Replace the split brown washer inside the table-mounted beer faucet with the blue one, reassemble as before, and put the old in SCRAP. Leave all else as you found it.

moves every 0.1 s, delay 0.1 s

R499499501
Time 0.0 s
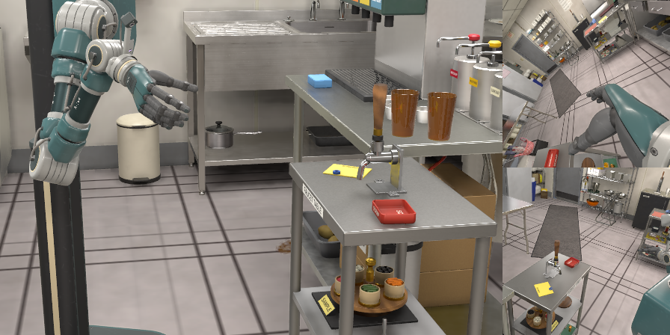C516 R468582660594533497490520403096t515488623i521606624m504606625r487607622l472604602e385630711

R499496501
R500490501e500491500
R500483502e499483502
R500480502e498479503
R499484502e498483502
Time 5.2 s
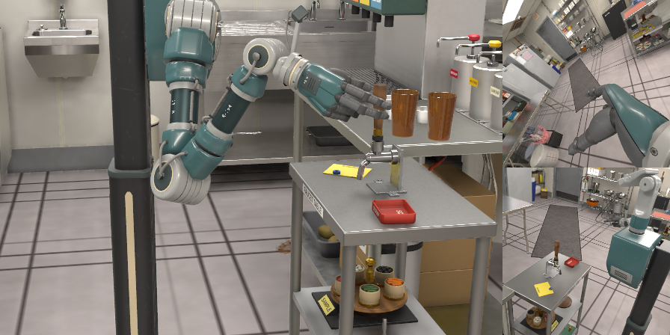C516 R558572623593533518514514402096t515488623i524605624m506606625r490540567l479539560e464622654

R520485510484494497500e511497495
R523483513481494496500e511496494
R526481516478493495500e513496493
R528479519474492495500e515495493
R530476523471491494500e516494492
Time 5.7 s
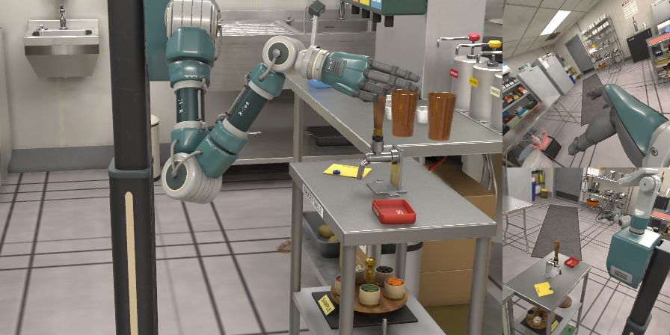C516 R572563629592536517526475407096t515488623i524605624m506606625r490540567l479539559e472620650

R531475529468491493500e517492492
R531474534464492492500e517491491
R530474539461493491500e518490490
R528474545458493490500e518489489
R525475550454493488500e518488489
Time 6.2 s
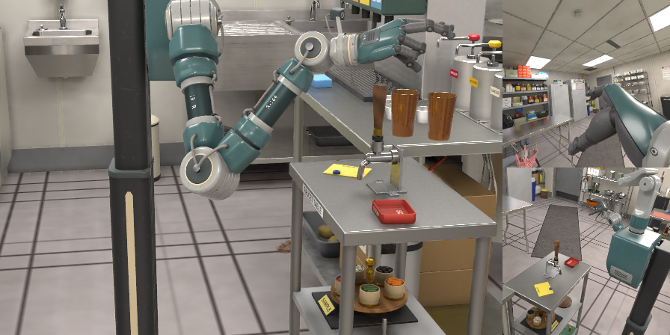C516 R590550646594534506532421447096t515488623i524605624m506606625r490540567l479539559e482615645

R522476555450494485500e518487489
R517478561447496481500e519487490
R511478565443500477500e520487492
R503479567441503473500e521488495
R496480566443506469500e521490499
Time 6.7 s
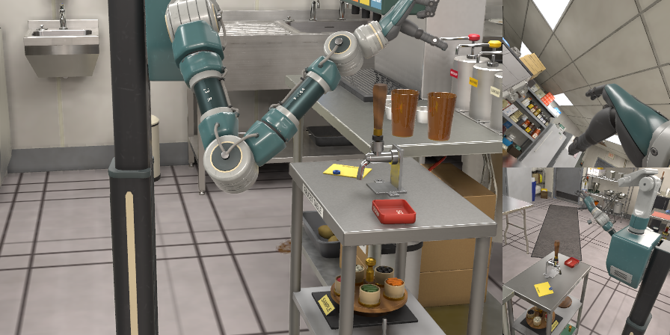C516 R600538672599507489510406531096t515488623i524605624m506606625r490540567l479539559e491610641

R490482562446508467500e520492502
R485484560449509466500
R482488558452510464500
R480492559453510462500
R479497559454510461500e520495510
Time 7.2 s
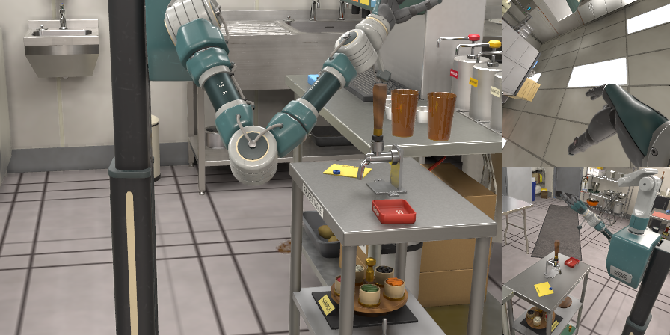C516 R595529704583444497487475596096t515488623i524605624m506606625r490540567l479539559e501605642

R478502559455510460500e521495511
R478509561455510458500e522493512
R478515563453508455500e525489511
R476522566449505451500e529483511
R474528566447501448500e534476510
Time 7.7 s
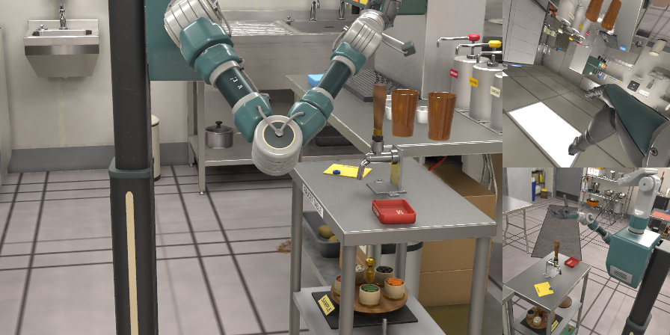C516 R583534742527424559524565572096t515488623i524605624m506606625r490540567l479539559e516599647

R474531558449496449500e535468508
R476531545453492455500
R478529532458490461500
R481528521461489466500e526460503
R486528512463488469500e522459501
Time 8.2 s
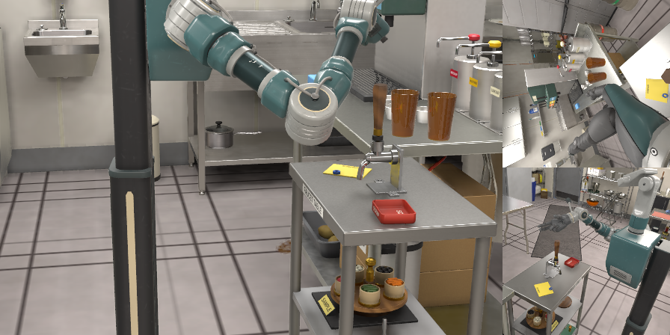C516 R571553765480494598573566518096t515488623i524605624m506606625r490540567l479539559e532582650

R492527503464488471500e519458501
R496525496466489473500e515460501
R500522489467490476500e512461501
R503519484468490478500e509462501
R506515480469491480500e507464501
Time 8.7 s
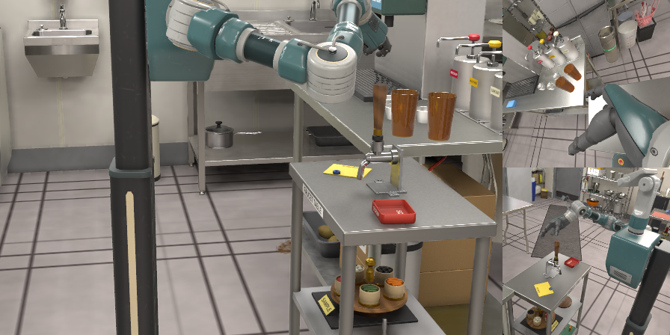C516 R570568761475562575594535502096t515488623i524605624m506606625r490540567l479539559e540561650

R508511477470492482500e505466501
R510507475472494484500e503468500
R510504475475495486500e502472500
R509501475477496488500e500476500
R508499476479496490500e499477500
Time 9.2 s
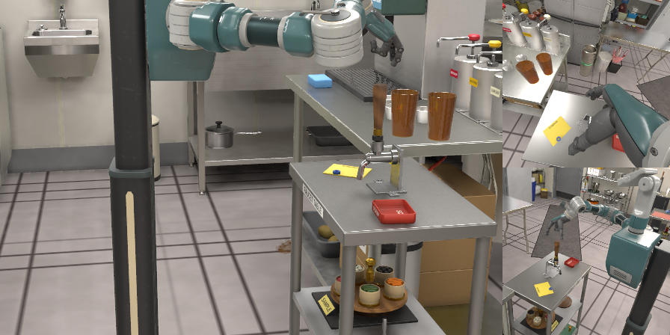C516 R575573746489594533599511501096t515488623i524605624m506606625r490540567l479539559e541545650

R508497478481497491500e499480501
R507496481484498493500e498482499
R505496484486499495500
R504496487489499496500
R502496490492499497500
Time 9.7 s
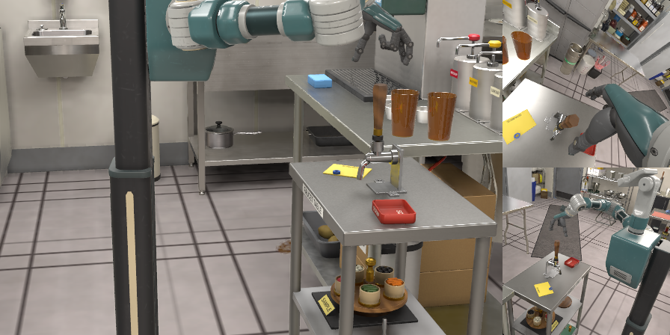C516 R579571735497600507600502503096t515488623i524605624m506606625r490540567l479539559e541538650

R501497494495499498500
R499498497497500499500
hold
hold
R499500502
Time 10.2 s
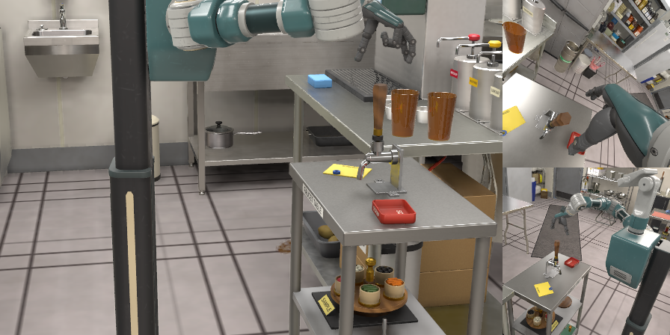C516 R580570732500600500600500503096t515488623i524605624m506606625r490540567l479539559e540535650

hold
R499501502500503499500t500505501i500492501m500495500
R498502502500509499500t500510501i500486501m500489500
R498503502500519500500t500511501i500486501m500488500
R499504503500532500500t500513500i500489500m500488500e509482526
R499505504499544500500t500512500i500489500m500488500e508463537
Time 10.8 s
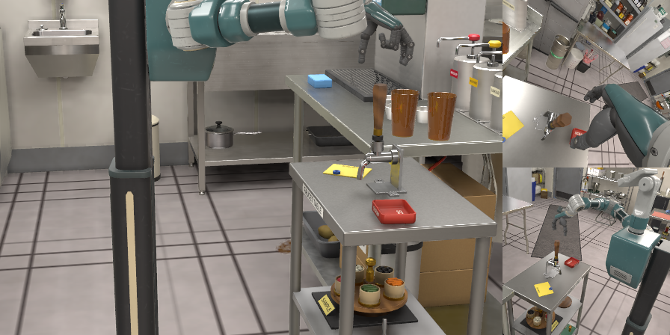C516 R579572733500600501599501484080t515498624i524591626m506595625r490540567l479539559e542535654

R499505504499552499500t500513500i500490500m500488500e504450547
R498506503499556499500t500506500i500496500m500490500e499450552
R499506502499557499500t500505500i500497500m500495500e494453554
R499507502500558499500t500503500i500498500r500500499e492463553
R499507503500558499500t501520498i499489499m500492498r500500498l500501498e497485545
